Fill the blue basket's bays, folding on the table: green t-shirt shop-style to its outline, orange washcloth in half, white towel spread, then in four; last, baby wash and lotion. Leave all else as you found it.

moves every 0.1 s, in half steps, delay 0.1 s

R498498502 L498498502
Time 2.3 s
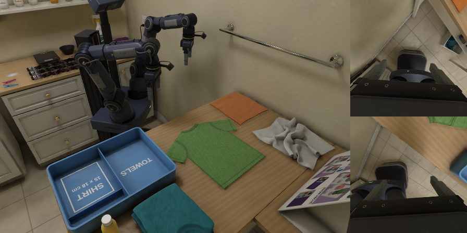C537 R473645494500600500476500403110e397599505 L519639577500600500476500403110e465599630

R498496502 L498496502
R498486502e500488500 L498488502e500488500
R500474502e500474500 L498474500e500474500
R500462502e500460500 L498460500e500460500
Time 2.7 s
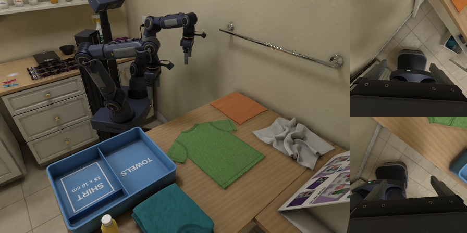C537 R474642494500600500476500403110e397597505 L519636577500600500476500403110e465597630

R498452500e502456500 L498452502e502456498
R498442500e502454500 L498444502e502456496
R498446502e502456500 L498446502e502456498
R498456502e500458500 L498454500e502458498
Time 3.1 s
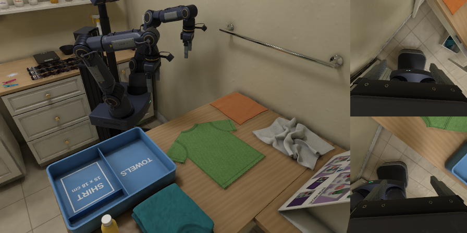C537 R474632494500600500476500403110e397588505 L519625577500600500476500403110e465588630

R498458500e500458500 L498458502e500458500
R498454500e500458500 L498456502e500458500
R498458502e500458500 L498458502e500458500
R498456502e500456500 L500456500e500458500
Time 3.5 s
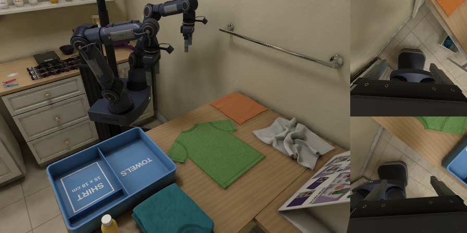C537 R473624494500600500476500403110e397581505 L519618577500600500476500403110e465582630

R498456502e500456500 L498458500e500456500
R498456500e500456500 L498456502e500456500
R498456502e500456500 L498454502e500456500
R498454502e500456500 L498454502e500456500
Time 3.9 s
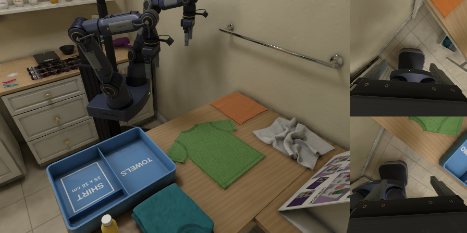C537 R474615494500600500476500403110e397572505 L519609577500600500476500403110e465572630

R498454502e500456500 L498456502e500456500
R498456500e500456500 L498456502e500456500
R498460502e500456500 L498458500e500456500
R498468502e498456500 L498468500e500456504
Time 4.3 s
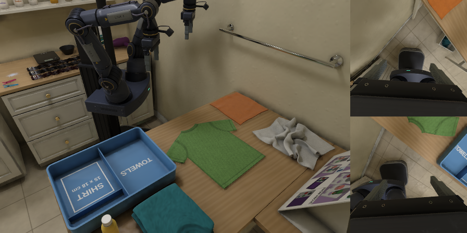C537 R474606494500600500476500403110e397563505 L519600577500600500476500403110e465563630

R498478502e498468500 L498478502e498468504
hold
hold
hold
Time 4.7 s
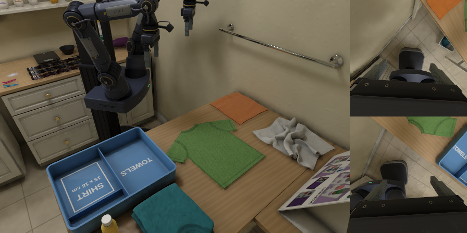C537 R473603494500600500476500403110e397557505 L519596577500600500476500403110e465557630

B503500496
B511499486
B522498473
B534496461
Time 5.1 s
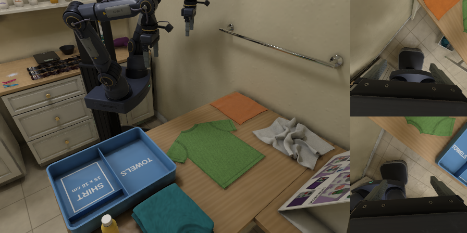C537 R473603490500600500472500404110e398557504 L522596572500600500472500404110e471557627

B542495450
B550493439
B556492432
B561491426
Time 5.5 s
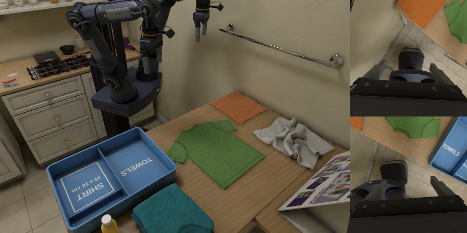C537 R476603475500600500459500409110e402557500 L536596549500600500459500409110e488557614

B566490420
B567490419
B566490421
B564490421
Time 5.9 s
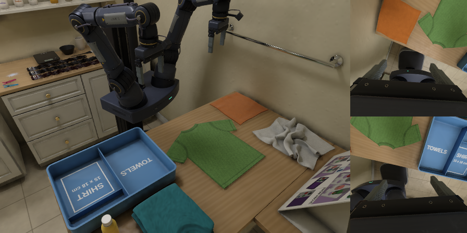C537 R475603451500600500440500420110e408557492 L550596510500600500440500420110e517557584

B560491426
B553492435
B545494446
B537495456
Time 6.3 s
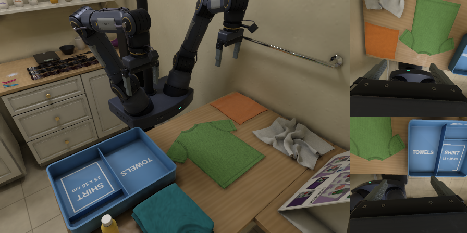C537 R468603431500600500425500434110e411557484 L554596473500600500425500434110e537557551

B527497467
B517498479
hold
hold
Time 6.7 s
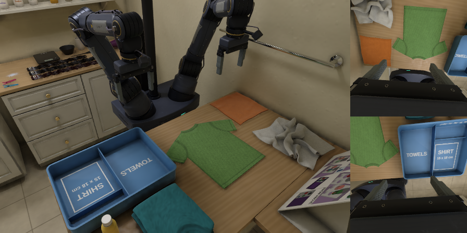C537 R464603422500600500420500440110e412557480 L553596457500600500420500441110e545557534

hold
hold
hold
hold
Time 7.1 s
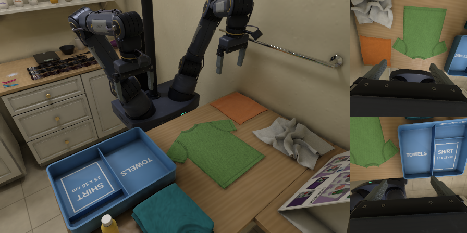C537 R464603423500600500420500440110e412557480 L553596458500600500420500440110e545557533

hold
R508514508502510500496 L510504493500510500496
R521530513504520500491 L519508485500520500491
R529540516504524500500 L527512479500524500500
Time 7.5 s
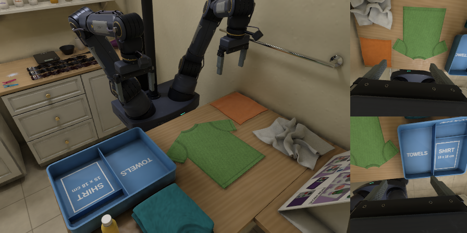C537 R466605423500600501417501444110e412557480 L554597457500600500417500444110e545557533

R531540518504524500487 L527514479500524500492
R535544522504526498500 L529516476500526500500
R541546522504526498495 L531518474498526500496
R545548526504524500500 L534522470498526500500
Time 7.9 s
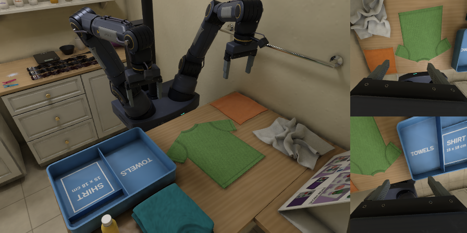C537 R474615427501600504407503462093e415557477 L561601450500600500407500462092e548560526

R550550527504524500495 L536526470500524500495
R556550529506526498500 L536528468500524500500
R560550531506526498496 L536532468500526500496
R564548535504524498500 L536536468498526498500
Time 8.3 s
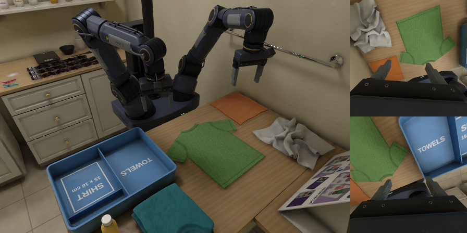C537 R484625432503600507403504478084e418556473 L567606444499600500403499477083e550563520

R568548536504524500495 L538540468498526498495
R570546536504524498500 L536542470500524500500
R572544538504524498496 L536544470500524500496
R574542540504526498500 L533550472500524500500
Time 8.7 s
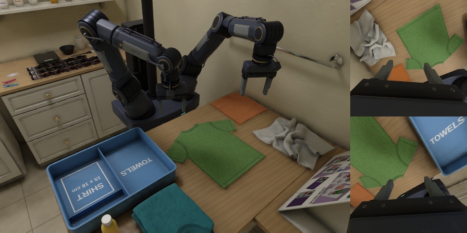C537 R498635439505599510400505495075e426557467 L575615437500600500400500495074e554569513

R576542542504526498496 L533552474498524500496
R578540540504524498500 L529554474498524500500
R580538542506524498495 L527558477500526498495
R582536542506524498500 L525560479500526498500
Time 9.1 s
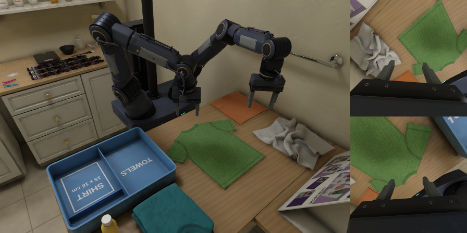C537 R514644447507599512401505513066e437558460 L582626431499600500401499513066e558575507

R580536542504526498496 L523562481500526500496
R578534542504526498500 L519560485498524500500
R578532542504526498495 L517562485498524500495
R576530540504524498500 L513560487500524500500
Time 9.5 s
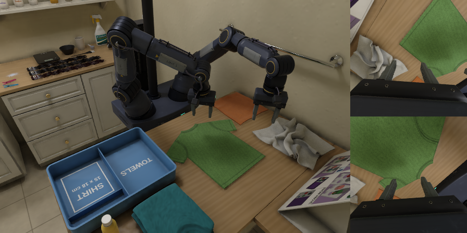C537 R531652455510599514405505532057e453560456 L587639427500600500405500531057e561581502

R574530540504524498496 L511560489500524500496
R574530540504524498500 L510562491500526500500
R570530536504524498496 L508558494498526500495
R566530534504524498500 L506556496498524498500
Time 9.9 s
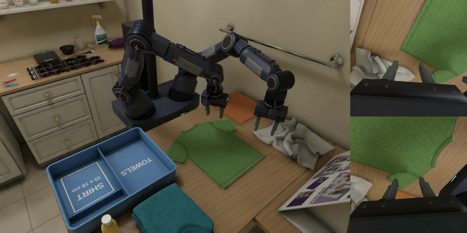C537 R547658463513598515412504548049e468564457 L589652425499600500412499548048e565586499

R562530535506526498495 L504552496500524498496
R558530533506526498500 L502550498500524500500
R552532529504524498496 L502548498500526500496
R546532528504524498500 L500544500500524500500
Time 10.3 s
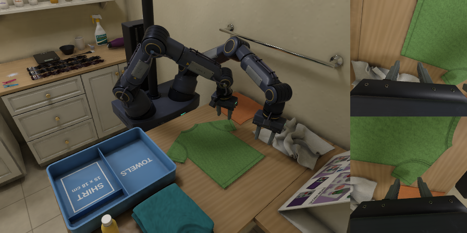C537 R560665470516597516422503563040e480569460 L591663424500600500422500563039e567590498

R539532524504524498495 L498540500500524500495
R533532520504524498500 L500536500500524500500
R527530517504524500500 L500532500498524500500
R517518511502516500500 L498520500498516500500
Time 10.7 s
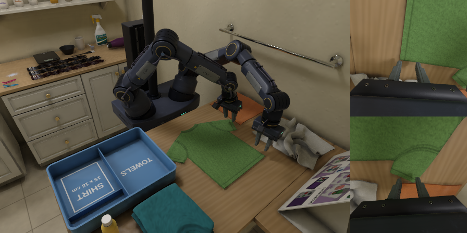C537 R568672475520597515435501576035e489573464 L591672424500600500435499576035e569594497

hold
R496498502500500498500 L496496502
R496498500e497504488
Re499504488
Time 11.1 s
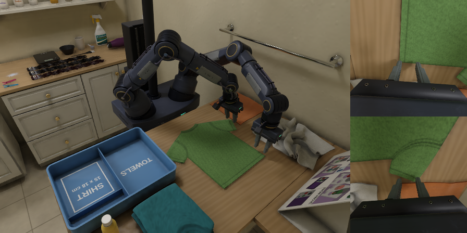C537 R570674476521597515438501579035e492574466 L591674424499600500438500579035e570595497

hold
hold
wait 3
R496498500 L496498500
hold
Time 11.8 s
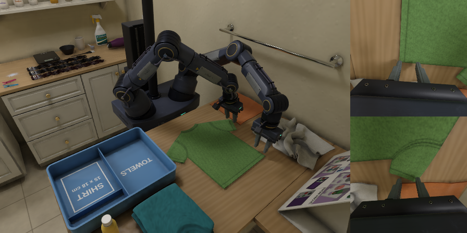C537 R570674475521597515438501579035e491574464 L591674424499600500438500578035e570594497

hold
hold
R498510500 L498512502
R498522500 L498524502
R496528500 L498530500
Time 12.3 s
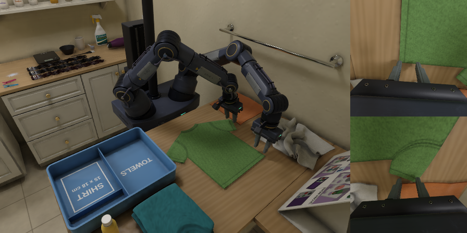C537 R570674475521597515438501579035e491575464 L590674424499600500438500579035e570595497

R496522500 L498524500
R498516502 L496518500
R498512502 L498512502
R498510502 L498508502
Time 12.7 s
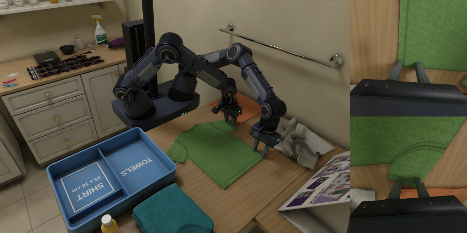C537 R569679475521597515438501579035e493577464 L590680423499600500438500579035e570597496

R498506500 L498506502
hold
L498506502502500500500
hold
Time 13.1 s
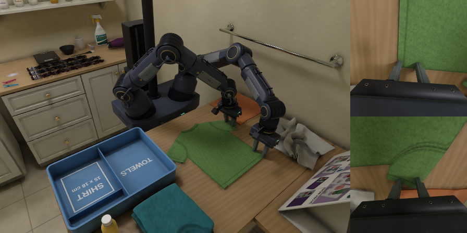C537 R569680475521597515438501579035e494577464 L590680423500600499438500578035e571597496

hold
R498506500500500500494 L498506502502500500494
R498504500500500500490 L496506502502500500490
L496506504
R498504500500500500490 L496506504500500500490
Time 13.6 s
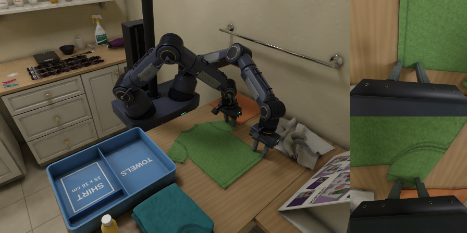C537 R569680475521597516438501579034e494577464 L590680423500600500438500578035e570597495

R498504502500500500492 L496504506
R498504502500500500490 L496504506502500500490
hold
R496504500498500500497 L496504504
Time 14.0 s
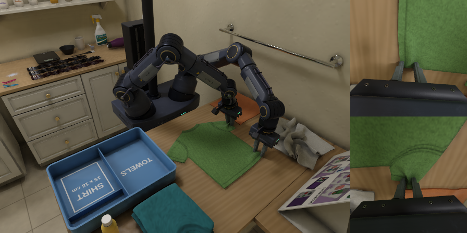C537 R569680475521597516438500579016e494577464 L590680424500600500438501578024e570596496

R496504500498500500492 L496504504
R496504502500500500497 L496504504500500502494
R498504502 L496504504
hold
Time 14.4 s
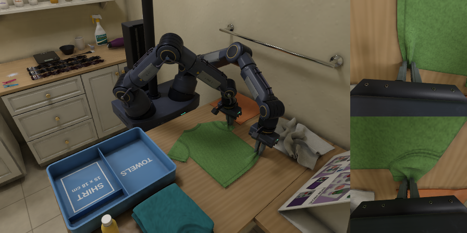C537 R569680475521597515438501579006e494577464 L590680424500600499438500578009e570596496

hold
R496504502500500500497 L496504504502500500497
hold
R498504502500500500495 L496504504
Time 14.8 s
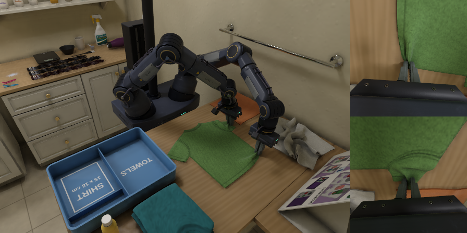C537 R569680475521597515438501579009e494577464 L589680424500600500438500578004e571596496

L496504504
hold
L496504504
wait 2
R496504502500500502490
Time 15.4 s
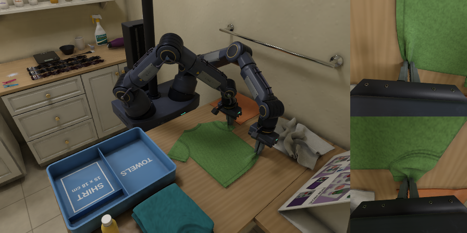C537 R569680475521597515438501579004e494577464 L589680425500600500438500578004e570596497

hold
hold
Le508510502
Le518516505
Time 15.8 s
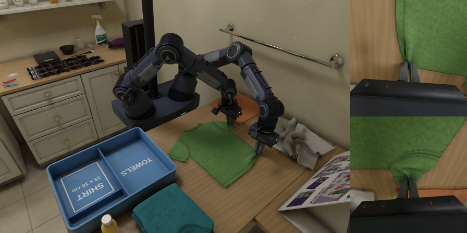C537 R569680475521597515438501579004e494577464 L589680425500600500438500578004e570596497

Le525522509
Le525524509
Le525524509
R496494500502500498500 L496498502502500498500
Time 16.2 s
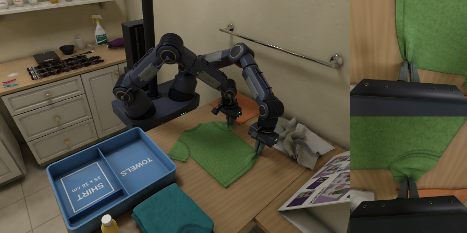C537 R569680475521597515438501579004e494577464 L589680425500600500438500578004e575599498

R492480498504500496500 L496488500504500492500
R490468497506500494500 L494482498503502488500
R488462495506500494500 L492478498503502488500
R483464491506500492500 L492480496503500488500
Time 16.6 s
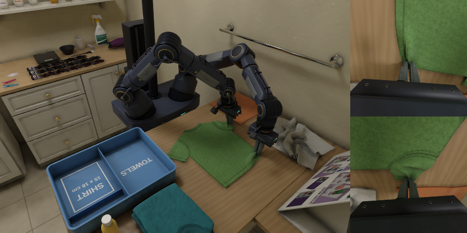C537 R569677475523596517439501579004e491575462 L589679425504600501438502579004e574598498

R481464489506500492500 L492480494505500486500
R477462485508500492500 L490480493505500486500
R473462483508500492500 L488480493505500484500
R469464480508500492500 L486482493505502484500
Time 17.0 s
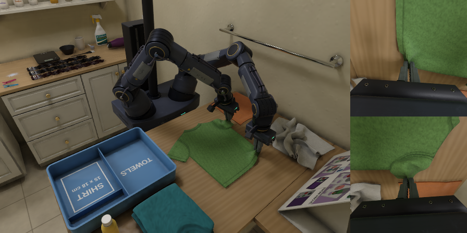C537 R565669472529593521439501579004e483571459 L587675423514599505439505579004e570596496

R465466478507500490500 L481482491507502484500e475502479
R463470474509502489500 L483484491507500482500
R459476474509502489500 L481486489507500482500
R456480472507500490500 L481486487505502482500
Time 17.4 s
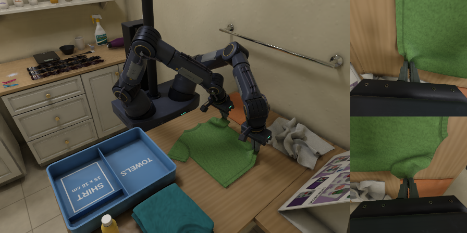C537 R558662467536590526439501579004e471567453 L584672421525596509440508580004e564595492

R454486470507500490500 L479490487505502482500
R456492470510500491500 L481494489507500482500
R454498468509500489500 L479496487507500482500
R456504470509500489500 L481498487505500482500
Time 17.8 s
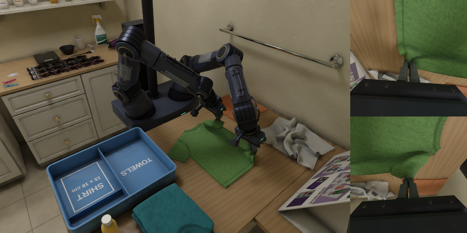C537 R549659461542585531440501580004e459566448 L580670419538592513442513581004e557595487

R456510472509500489500e448516465 L481502489505500482500
R459516474508500492500e454520464 L483506489507502484500
R463520476508502492500 L483508491507502484500
R467524478507502490500 L486508493505500484500
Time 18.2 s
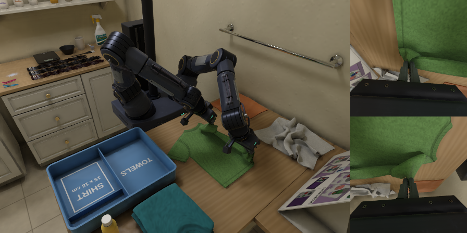C537 R540661455549580536440501580004e448569441 L577670416549586517444516581004e550599482

R469530482507500490500 L488512493505500484500
R473532483508500492500 L490512493505500484500
R477532487508500494500 L490514495505502484500
R483530491508500492500 L492512498505502486500
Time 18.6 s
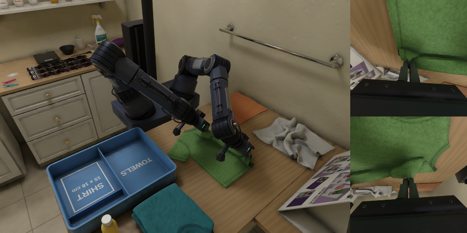C537 R534667450554574540440500580004e441574434 L574673414558579520446519582004e543603477

R486530493506500492500 L494512498503502486500
R490530497506500494500 L498512498503500488500
R492528498506502494500 L498512500503500490500
R496518498 L500508502504500494500
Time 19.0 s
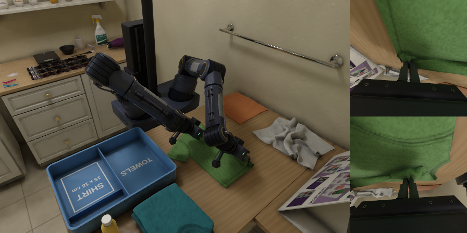C537 R531674448558569543440500580004e438582427 L572675413566572522449521583004e538608474

L500504502
hold
hold
R500488504 L502492504498500502500
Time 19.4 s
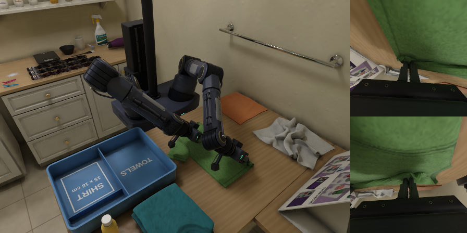C537 R530676448560567544441500581004e436585425 L572677413568569523450521584004e537610473

R502478506 L502484504496500506500
R504472508 L502480506494500508500
R509470510 L502482506495502510500
R517466513 L504482506495502512500
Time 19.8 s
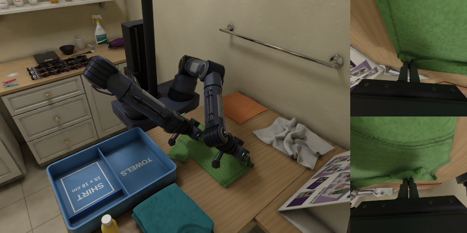C537 R531673448560567544441500581004e436582427 L572674413566572522449521583004e538607474

R523462521 L508484508495500512500
R527460525 L511486509495500514500
R529458524 L513484509495500514500
R529460524 L511484509493500514500
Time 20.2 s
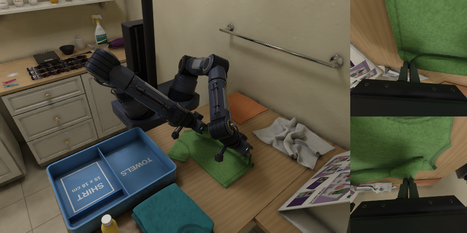C537 R535665451560567544441500581004e438577431 L574671414559579519447519583004e543602478

R529460522 L509486510493500514500
R529460522 L511486509495500512500
R529464524 L511486509495502512500
R534470528 L519492515495502512500
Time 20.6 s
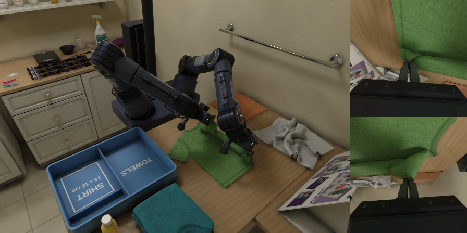C537 R541657456560567544441500581004e442573435 L576669415551585516446518582004e548597482

R536482528 L523500521495500510500
R531500526 L525510521
R525514521 L519514517
R521520517 L517518515
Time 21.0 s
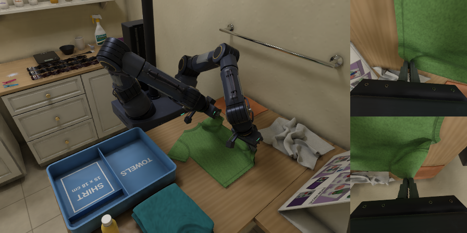C537 R548654461560567544441500581004e447572437 L580668419545588512445516582004e554594486

R519520517 L515516513
R504518506 L504510506502500494500
R488516495 L494504496503500490500
R479514487e485514481 L485502491505500488500
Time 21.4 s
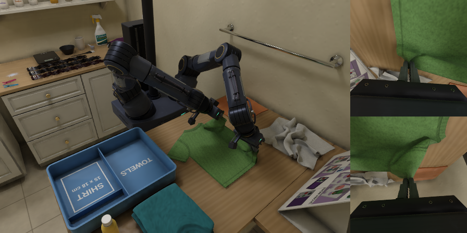C537 R552658463560567544441500581004e452574435 L583672421546588513445517582004e556594487

R479514487e485516481 L486504493507500486500
R479518487502498498500e485518479 L490504495507500484500
R477522489504498496500e483524477 L492506496505500484500
R479524487504500496500e481526473 L496504498505500484500
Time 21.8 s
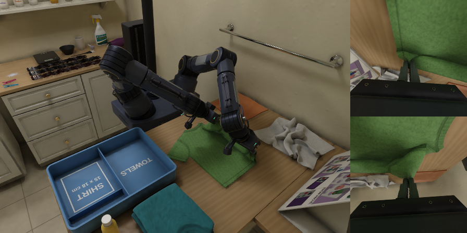C537 R548661460560567544441500581004e448577432 L580673419554582517447518583004e550597483

R479524487504500496500 L494504498505500484500
R479522487504500496500 L494502498505498484500
R479522487504500496500 L494504498505500484500
R481522489504500496500 L494504498507500484500
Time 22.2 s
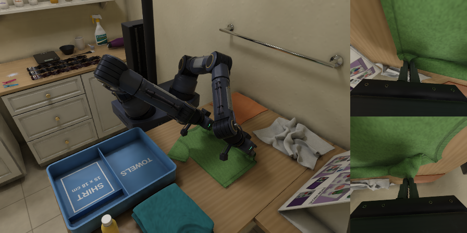C537 R543667457562563546441500581004e444583426 L579674418563575520448521583004e545601479

R479524487502500496500 L494502498505500484500
R479524487502500496500 L494502498505500484500
R481520489504500496500 L496502500505500484500
R488512495
